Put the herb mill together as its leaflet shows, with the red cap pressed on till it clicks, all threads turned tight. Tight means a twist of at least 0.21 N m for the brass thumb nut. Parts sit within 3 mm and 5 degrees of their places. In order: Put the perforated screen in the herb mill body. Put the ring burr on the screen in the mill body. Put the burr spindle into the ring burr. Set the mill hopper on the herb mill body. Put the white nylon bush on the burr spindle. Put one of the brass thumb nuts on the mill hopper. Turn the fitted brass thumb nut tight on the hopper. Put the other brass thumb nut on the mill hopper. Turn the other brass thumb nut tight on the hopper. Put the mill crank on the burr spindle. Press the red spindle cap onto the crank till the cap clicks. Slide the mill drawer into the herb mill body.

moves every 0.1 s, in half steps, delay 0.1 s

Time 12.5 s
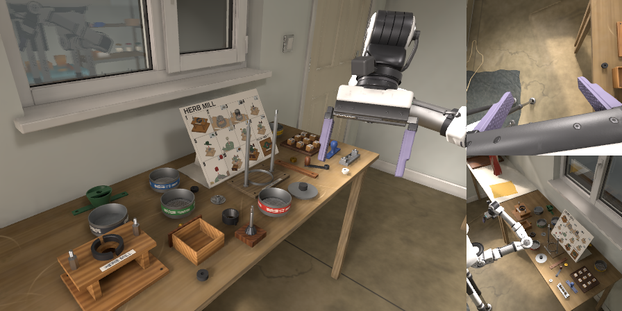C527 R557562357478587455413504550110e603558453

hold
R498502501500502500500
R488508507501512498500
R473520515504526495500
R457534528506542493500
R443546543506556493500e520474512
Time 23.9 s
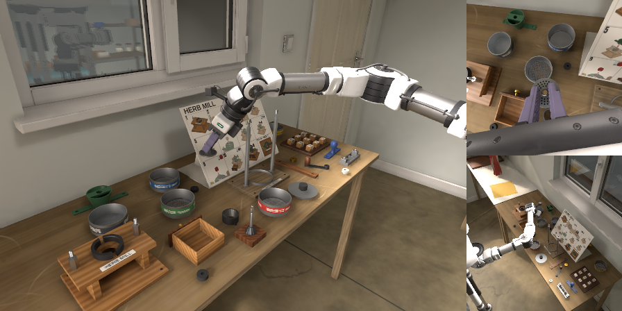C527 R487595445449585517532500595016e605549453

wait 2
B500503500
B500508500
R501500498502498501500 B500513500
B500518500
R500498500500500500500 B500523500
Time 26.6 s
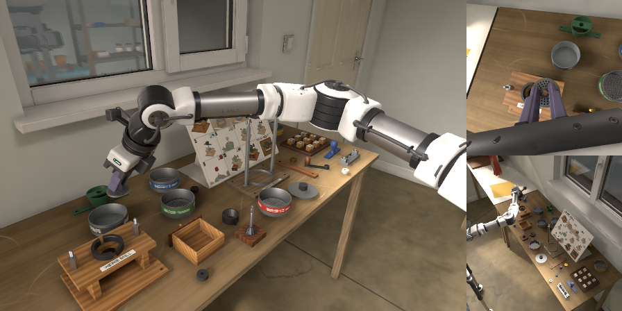C527 R440595394449584517532500595016e558549402

hold
R494518490500498500500
R488536476500496500500
R484552469500494500500
R483558464500492500500
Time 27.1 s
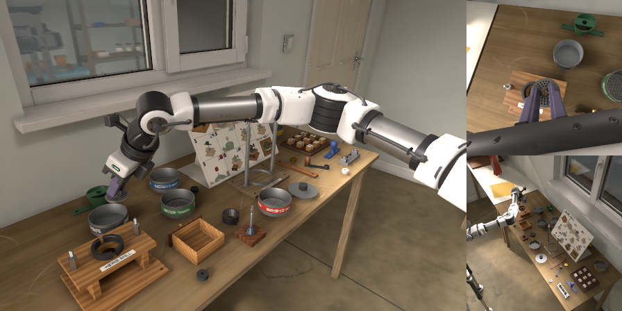C527 R439598392449584516531500595016e556551401

R481564462500492500500
R479562461502492501500
R486556474
R495546488499498502500
R499528496
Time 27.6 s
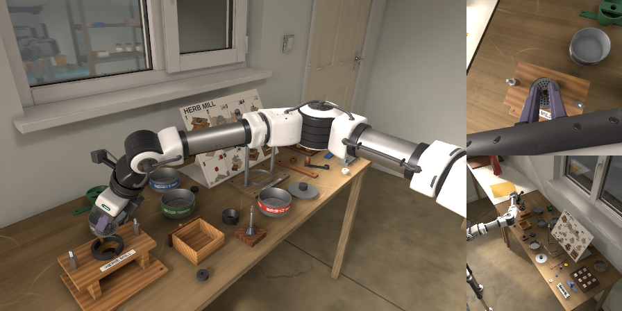C527 R434615382448584514524499597016e551559398

R500512500
hold
hold
hold
R501508498
R499516496500498500500
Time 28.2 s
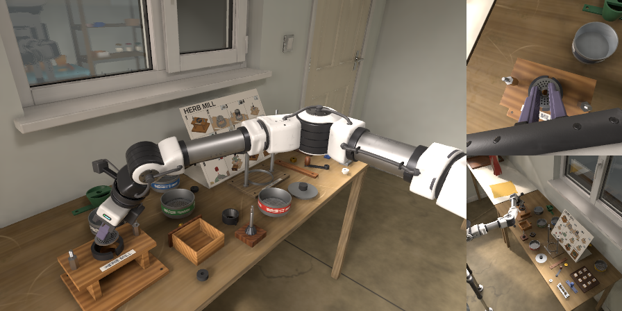C527 R434619382447584513524500597016e551561398

R499516498
R500512500
R500514500
R500516500
R502518501
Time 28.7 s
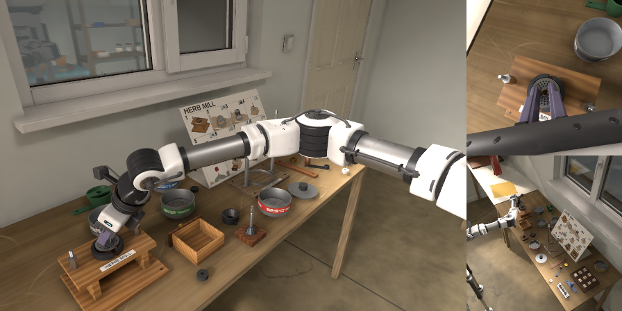C527 R433623382447584513523500597016e550564397

R501518502
R501514502
R501510502
hold
hold
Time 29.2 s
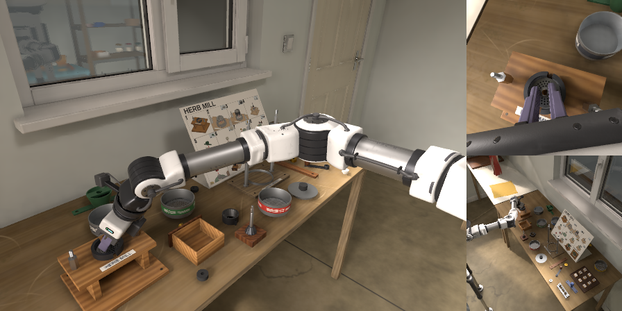C527 R433627382447584512523500597016e550566397

R501502502500502500510
R501502502500502500509
hold
hold
hold
